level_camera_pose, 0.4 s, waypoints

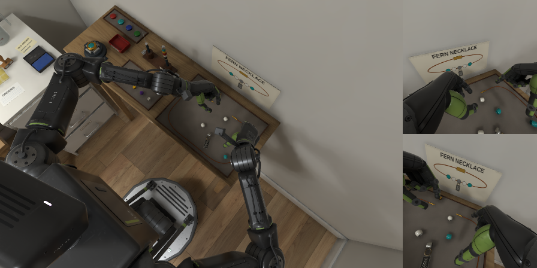R 120 827 265, -26 94 23, 65 0 76, 71, tips 15 -12 123, 15 104 124, 6 44 74, -10 40 66, -21 39 60. L 39 794 365, 42 83 -37, -73 7 -68, 14, tips 15 -26 125, 15 -67 126, 6 -43 74, -10 -40 66, -21 -39 60. Base. Camera 1795, -1 95 30, 100 1 0
R530707316474594523565500576071t500500500i500500500m500500500r500500500l500500500 L510699341542583463427507432014t500500500i500500500m500500500r500500500l500500500 B500500500

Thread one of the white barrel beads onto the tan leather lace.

R530707316474594523565500576072i500501500l500500501 L522713334521589460412500452015m500500499l501500499
